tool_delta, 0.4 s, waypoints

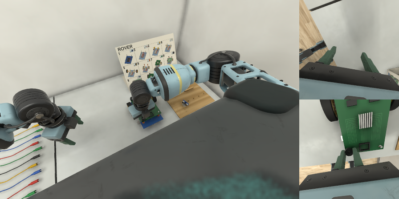R -34 529 269, 0 100 0, 85 0 53, 23. L -309 460 167, 0 100 1, 1 -1 100, 78. Base. Camera 1372, 0 81 59, 100 0 0

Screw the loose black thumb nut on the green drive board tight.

R500501501500500602477 L500500501500500500500 B500500500
